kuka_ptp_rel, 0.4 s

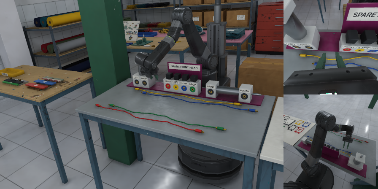R joints 18 42 78 -16 97 -22, 420 -246 126, -64 -8 -76, -14 99 1, 32. Torso joints 423. Base. Camera 1736 579 684, -75 -53 -40, -54 83 -11

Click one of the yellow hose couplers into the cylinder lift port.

PTP_REL {A1 3.33, A2 3.71, A3 1.24, A4 -12.10, A5 -8.32, A6 -12.47}
